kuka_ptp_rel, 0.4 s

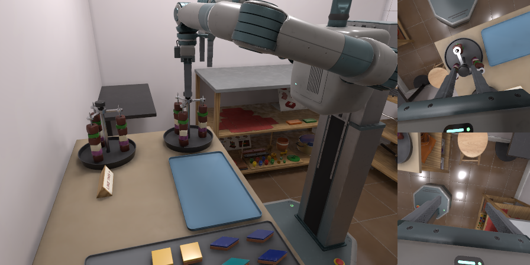R joints -6 114 17 124 -64 85 -142, 408 -444 237, 0 0 -100, 0 -100 0, 128. L joints 106 7 -92 86 -74 91 -112, 581 -69 208, 0 0 -100, 20 98 0, 43. Torso joints 678. Base. Camera 775 837 496, -23 -87 -44, -97 25 1

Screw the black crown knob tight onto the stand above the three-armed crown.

R: PTP_REL {A1 0.10, A2 -0.11, A3 -0.07, A4 0.01, A5 -0.05, A6 0.06, A7 -0.03}
L: PTP_REL {A1 0.59, A2 -0.17, A3 0.22, A4 -0.13, A5 0.16, A6 0.31, A7 0.32}
L: GRIP(52.5)
